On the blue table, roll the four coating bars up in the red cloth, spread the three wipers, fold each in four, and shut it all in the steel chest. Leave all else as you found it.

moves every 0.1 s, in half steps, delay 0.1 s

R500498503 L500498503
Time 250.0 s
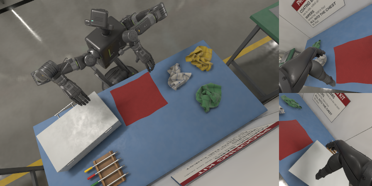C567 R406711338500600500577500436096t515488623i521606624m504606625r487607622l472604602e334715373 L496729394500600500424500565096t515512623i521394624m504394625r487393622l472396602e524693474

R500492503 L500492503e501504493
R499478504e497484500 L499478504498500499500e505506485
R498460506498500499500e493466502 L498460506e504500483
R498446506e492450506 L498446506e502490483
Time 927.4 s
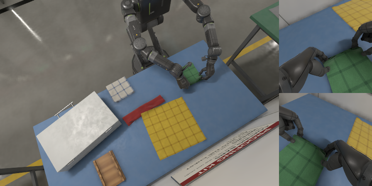C567 R576787388516591537554523419019t515530624i524564625m506564625r490541563l478539558e491729437 L609787402460591506461477589014t515467625i524439625m506439625r490460564l478460558e608723499

R504496493495500496500r500500502 L504496495494500498500r500500502
R505496494494500498500 L505496494494500498500l501501501
R504496493494500498500r500499501 L502496494494500498500
R504496493495500496500r500499501 L502496494494500498500
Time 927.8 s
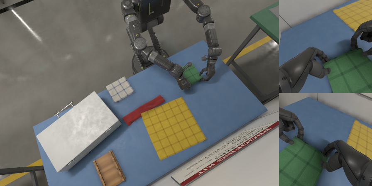C567 R577787386519592534554519418024t515527624i524566625m506566625r490541565l478539560e492730437 L610787400462593503461481590024t515472625i524434626m506434625r490460566l479461559e608723498

R504496493494500495500t500499500i500501500m500501500 L504496495494500498500t500501500i500499500m500499500
R505494491491500495500 L504494493493500496500
R506490490491500495500 L504490493490500496500
R506490490491500495500 L504490493488500495500
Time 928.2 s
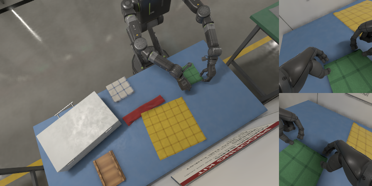C567 R579786384522593529555513418026t515526624i524567625m506567625r490540566l478539560e492730437 L611786398464593498460486591025t515473625i524433626m506433625r490460566l479461560e608724498

R506490490490500494500 L507490492488500495500
R506490490491500492500 L507490492490500496500
R504488493490502494500t500497500i500503500m500503500 L507488495491500495500t500502500i500498500m500498500e503492503
R499480510489502498500t500496500i500504500m500504500e477482490 L506480511492498491500t500505500i500496500m500496500e528466516
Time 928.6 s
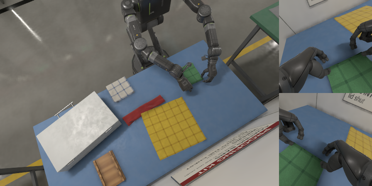C567 R580785381526594524555506417026t515526624i524567625m506567625r490540566l478539560e491730437 L612785396467594491460494592026t515473625i524433626m506433625r490460566l479461560e610723499

R489470531488502505500 L507470532496496486500
R485464542488502508500 L508464546499496486500
R484466547488504508500 L506464548499498486500
R485466545488504508500 L506466545499498486500
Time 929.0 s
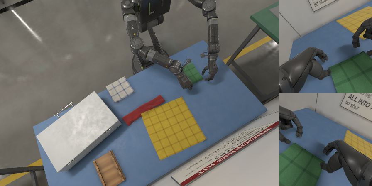C567 R578779386523596515554500416034t515523624i524571625m506571625r490540566l478539560e482724434 L614780401476596488458500591034t515478625i524429626m506429625r490460566l479461560e619709506

R487468539489504506500 L506468539500496487500
R492480525 L503480527
R495490509497500500500
hold
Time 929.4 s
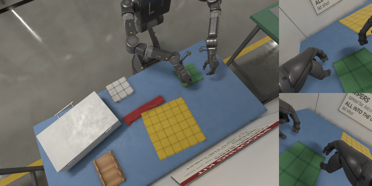C567 R576775392520598508552496415034t515522624i524571625m506571625r490540566l478539560e478720433 L616775408483598488456504590034t515478625i524429626m506429625r490460566l479461560e622702510

hold
R500498503
L497496503
hold
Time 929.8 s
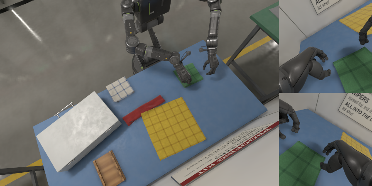C567 R576775392520598508552496415034t515522624i524571625m506571625r490540566l478539560e477720433 L616775407483598488456503590034t515478625i524429626m506429625r490460566l479461560e622702510

R499498504 L499494502
hold
R500498503
hold
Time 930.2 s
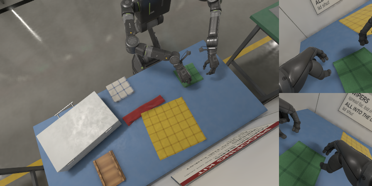C567 R576775392520598508552496415034t515522624i524571625m506571625r490540566l478539560e477720433 L616774407482598488456503590034t515478625i524429626m506429625r490460566l479461560e622702510

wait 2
R500502518499502507500 L508494518503500497500t500504500i500496500m500496500
R501508535498502514500 L521488531505500494500t500508500i500492500m500492500e521500521
R503510545498502517500 L528484538505498494500e529502533
R503510545498504517500 L528486540504498495500
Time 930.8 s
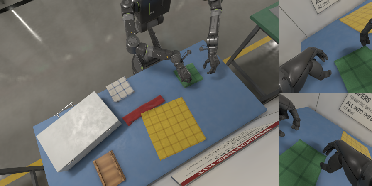C567 R576776396514599507552499414034t515522624i524571625m506571625r490540566l478539560e480720433 L618773411485598490456503590045t514483625i524423626m506423626r490460566l479461560e625701514

R503508542500504516500 L527486539505498494500
R502510541500504516500 L525486538505500494500
R502510541498504517500e532488506 L524486537505500494500
R502510541500502516500 L527486536505498494500t501502500i500498500m500498500
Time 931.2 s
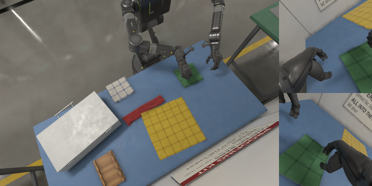C567 R576779405503600506549504413034t515522624i524571625m506571625r490540566l478539560e485718434 L624771419489599493456501590050t514486625i524421626m506421626r490460566l479461560e630698520

R500512537499502510500 L525488532508498494500t501507500i500493500m500493500
R496512529 L523490525508498494500
R494512522 L520492523508498494500
R493514520 L520494523507496492500
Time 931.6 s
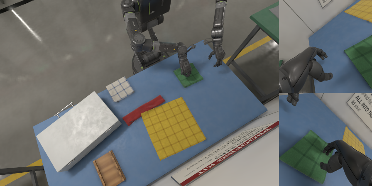C567 R576781411497600506548506412034t515522624i524571625m506571625r490540566l478539560e487718434 L630769425493600498454499589062t515492625i524415626m506415626r490460566l479461560e632696523

R494514522 L520494523507496492500e508504509
R496512523 L519494521507496492500t500503500i500497500m500497500e506504508
R498512514 L514496515e505506504
R499514507
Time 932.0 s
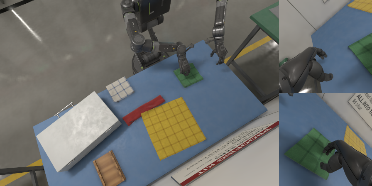C567 R576785415497600506548506412034t515522624i524571625m506571625r490540566l478539560e486720434 L635768429498600502452497588066t515494625i524413626m506412626r490460566l479461560e633696525

R499514502 L499496502m500499500
R497514500
R497514500
R499514502e506502502
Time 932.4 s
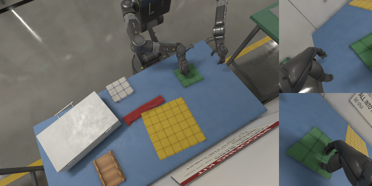C567 R576788415497600506547506412034t515522624i524571625m506571625r490540566l478539560e487722434 L635768429499600502452497588069t515495625i524411626m506411626r490460566l479461560e633696526

R499508502
hold
hold
Rm500501500
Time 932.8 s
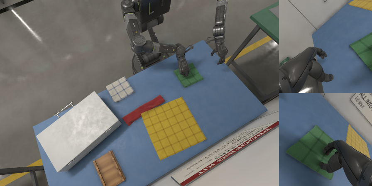C567 R576790416497600506548506412034t515522624i524571625m506571625r490540566l478539560e487721435 L635768429499600502452497588069t515495625i524411626m506411626r490460566l479461560e633696525

hold
hold
hold
L497498500
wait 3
R490500502
R483500501
R479500500
